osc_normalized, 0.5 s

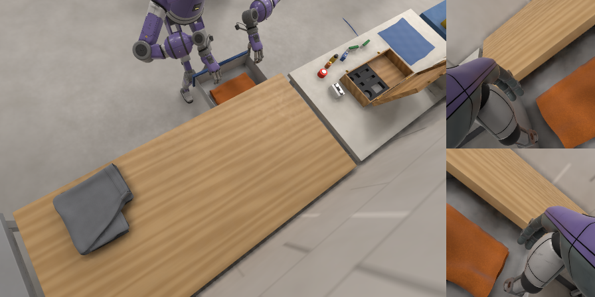R 450 -134 853, 17 1 -99, 98 9 17, 58, tips 15 10 124, 21 83 125, 4 83 125, -12 84 122. L 451 146 856, 17 -1 -99, -98 9 -17, 58, tips 15 -10 124, 21 -83 126, 4 -83 125, -12 -84 121. Base. Camera 1055 -626 1868, -20 27 -94, 55 82 12

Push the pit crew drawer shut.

[0.000, 0.000, 0.000, 0.000, 0.000, 0.000, -0.21, 0.000, 0.000, 0.000, 0.000, 0.000, 0.000, 0.000, 0.000, 0.000, 0.000, 0.000, 0.000, 0.000, 0.000, 0.000, 0.000, 0.000, 0.000, -0.21, 0.000, 0.000, 0.000, 0.000, 0.000, 0.000, 0.000, 0.000, 0.000, 0.000, 0.000, 0.000, -0.294, 0.000, 0.000]
